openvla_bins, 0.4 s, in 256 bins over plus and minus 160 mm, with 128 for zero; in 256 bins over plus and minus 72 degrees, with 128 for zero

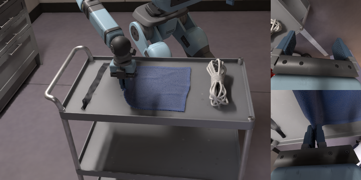R -41 -24 1296, 7 80 59, 98 5 -19, 8. L 467 -417 1467, 8 80 59, 81 -39 43, 94. Camera 1680, -8 -80 -59

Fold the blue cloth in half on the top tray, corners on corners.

187 118 107 128 128 128 2 128 128 128 128 128 128 255
